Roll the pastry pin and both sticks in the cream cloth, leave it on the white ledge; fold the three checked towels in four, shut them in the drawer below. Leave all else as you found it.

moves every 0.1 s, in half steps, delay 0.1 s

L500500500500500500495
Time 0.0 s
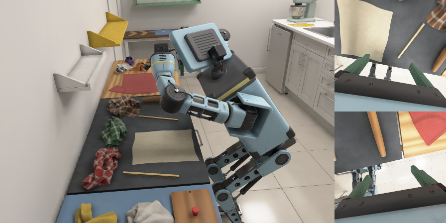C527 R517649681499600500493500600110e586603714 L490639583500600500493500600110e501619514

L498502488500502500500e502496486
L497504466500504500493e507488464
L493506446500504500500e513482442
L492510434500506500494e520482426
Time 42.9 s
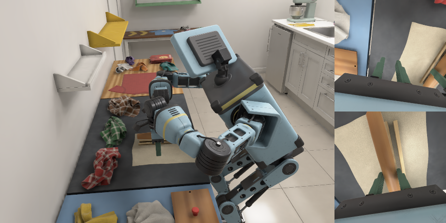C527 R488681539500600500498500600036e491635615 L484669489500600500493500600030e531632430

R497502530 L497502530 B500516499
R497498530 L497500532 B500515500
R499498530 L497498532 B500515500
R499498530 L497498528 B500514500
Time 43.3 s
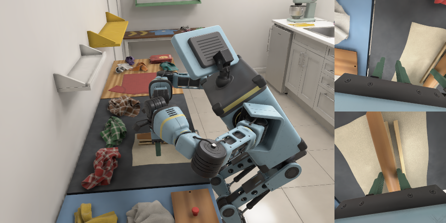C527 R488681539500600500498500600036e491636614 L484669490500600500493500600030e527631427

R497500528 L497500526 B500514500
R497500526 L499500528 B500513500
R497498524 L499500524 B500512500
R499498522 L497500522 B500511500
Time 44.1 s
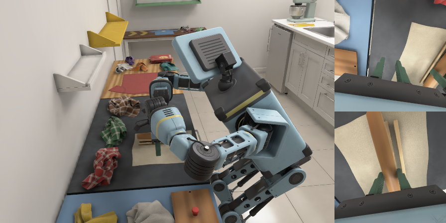C527 R488681538500600500498500600036e492637614 L484669489500600500493500600030e522631423

R500500510 L500500510 B500505500
R500500508 L500500506 B500504500
L500500504
hold
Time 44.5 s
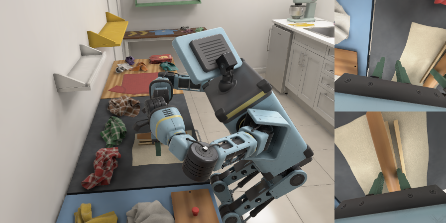C527 R489681538500600500498500600036e493637614 L484669489500600500493500600030e521631422

hold
hold
hold
hold
R500504498
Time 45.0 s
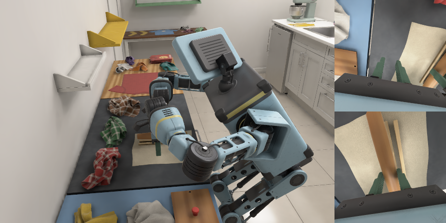C527 R489681538500600500498500600036e493637614 L484669489500600500493500600030e521631422

R500508494
R500508494
R500508494
R500510494
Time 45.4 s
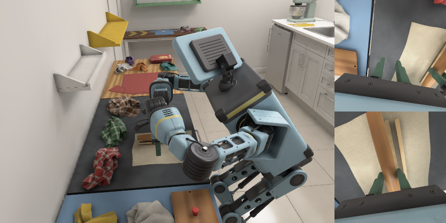C527 R488683537500600500498500600036e492638613 L484669489500600500493500600030e521631422

R500510496500498500500
R500508496
R500508496
R500510496
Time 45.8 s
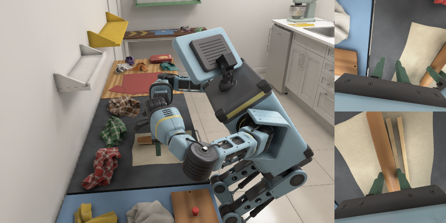C527 R488685536500600500497500600036e492639612 L484669489500600500493500600030e521631422

R500510498
R500510498
R500510498
R500510500
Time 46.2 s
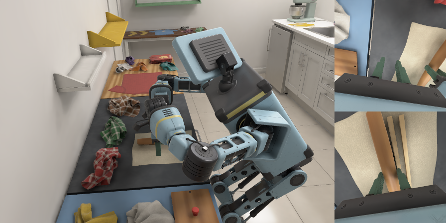C527 R488688536500600500497500600036e492641612 L484669489500600500493500600030e521631422

R500510500
R500510500
R500508500
hold
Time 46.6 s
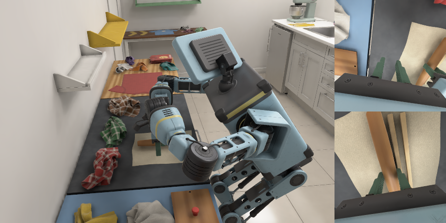C527 R488690536500600500497500600036e492642612 L484669489500600500493500600030e521631422

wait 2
R502500500
R500502500
R500504500
R500506498
